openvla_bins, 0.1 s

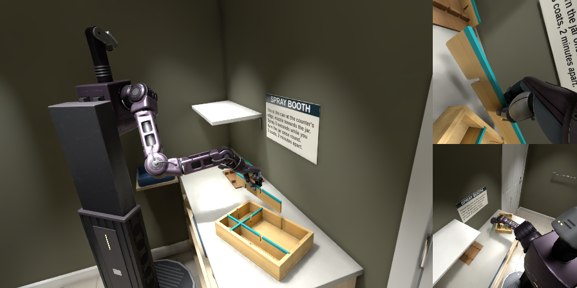R 167 183 993, 34 94 -1, 83 -29 48, 1, tips 12 33 104, 19 47 105, 5 46 105, -8 36 47, -19 35 43. Base. Camera 1510, -9 -94 -34

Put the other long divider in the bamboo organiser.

128 135 110 128 124 127 0 128 128 128 128 128 128 128 128 128 128 128 128 128 128 128 128 128 128
